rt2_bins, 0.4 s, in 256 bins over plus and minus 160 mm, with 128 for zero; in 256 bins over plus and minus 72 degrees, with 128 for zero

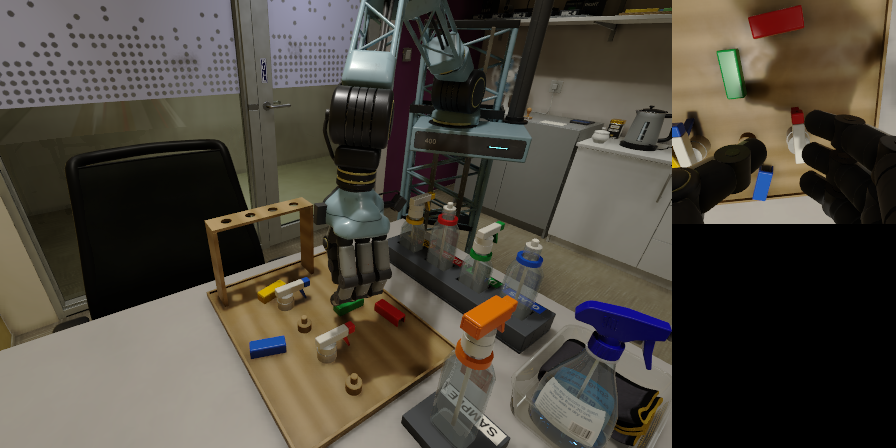R 865 -119 139, 8 -3 -100, 70 71 3, 30, tips 0 -27 175, 30 26 177, 0 26 178, -30 26 178. Base. Camera 1329 19 508, -84 -29 -47, -33 94 2

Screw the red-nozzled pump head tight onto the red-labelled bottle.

0 151 125 105 128 127 140 201 128 128 128 128 128 128 128 128 128 128 128 128 128 128 128
